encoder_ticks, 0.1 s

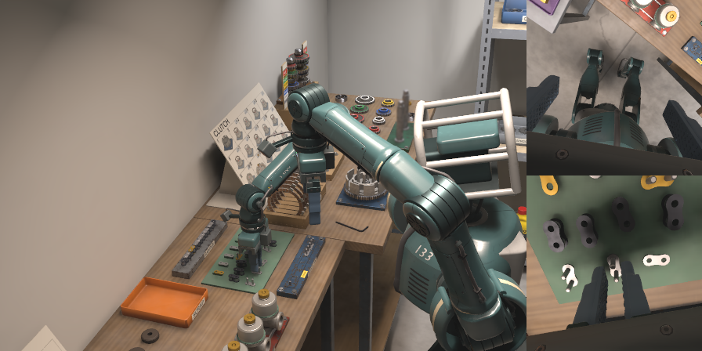R joints -53 133 35 98 -67 62 -125, 472 -313 34, 0 0 -100, -37 -93 0, 16. L joints 160 10 -119 70 -24 107 -129, 348 53 441, 0 0 -100, 0 -100 0, 110. Torso joints 361. Base. Camera 448 1205 1140, -1 -88 -48, -100 4 -6
1441,3566,2442,3163,1287,2756,629,16,3865,2165,692,2841,1778,3269,583,110,361,0,0,2048

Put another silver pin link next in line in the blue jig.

1430,3569,2439,3163,1282,2744,632,16,3865,2165,692,2841,1778,3269,583,110,361,0,0,2048
